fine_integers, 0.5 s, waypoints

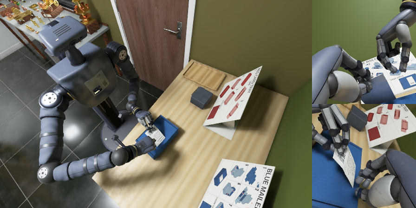R 537 -77 154, 5 20 -98, 26 94 21, 4, tips 15 37 125, 23 56 125, 7 57 125, -10 40 66, -22 39 59. L 479 -3 149, 86 -30 -40, -45 -9 -89, 0, tips 15 -40 124, 24 -51 126, 6 -53 125, -10 -43 56, -22 -42 51. Base. Camera 778 -205 969, -39 37 -84, 79 60 -9
53705,-7681,15397,4163,30759,3206,442,1483,3705,12453,2336,5642,12515,668,5651,12478,-991,3999,6577,-2162,3950,5936,47934,-325,14887,-15143,16837,-12953,0,1518,-4024,12402,2367,-5053,12566,606,-5288,12504,-1016,-4264,5599,-2205,-4204,5109,0,0,0

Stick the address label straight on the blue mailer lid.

53929,-5999,14797,4165,30761,3195,440,1478,3689,12458,2341,5619,12494,614,5637,12491,-994,4025,6555,-2082,3861,5909,46812,-176,11687,-14975,16954,-12851,0,1633,-4829,12141,2218,-4509,12364,560,-4913,12285,-1065,-4211,5637,-2167,-4210,5123,3,2,7
